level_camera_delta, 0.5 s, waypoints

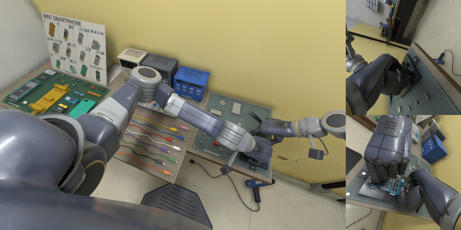R 365 542 239, 1 100 -1, -85 1 53, 4, tips 18 33 106, 18 60 108, 6 43 67, -10 41 60, -22 40 54. L 316 542 189, 28 88 38, -88 8 47, 0, tips 17 -40 104, 19 -53 106, 6 -44 65, -10 -42 58, -22 -41 53. Base. Camera 564, 0 83 56, 100 0 0

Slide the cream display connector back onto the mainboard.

R501502500500500500497t500503499i500498499m500500500r500500500l500499500 L500500500500500500501t502489493i503509495m500499497r500500498l500500499 B500500500
